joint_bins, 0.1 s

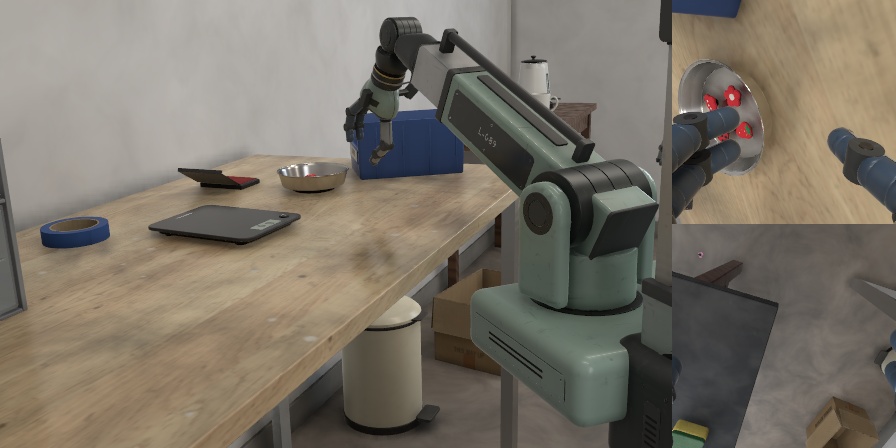R joints 25 118 4 0 -113 -90, 408 -337 931, 8 -4 -100, 42 91 0, 126, tips 0 -75 146, 12 74 147, -12 74 147. L joints 10 116 77 -2 -84 4, 615 281 981, 51 12 -85, -82 -23 -52, 55, tips 0 37 146, 12 -36 146, -12 -36 146. Torso joints 466. Camera -823 786 1238, 92 -28 -26, -30 -95 -5

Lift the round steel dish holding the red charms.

128 128 128 128 128 128 255 128 128 128 128 128 128 128 128 128 129 127 130 128 129 127 112 128 128 128 128 128 128 128 128 128 128
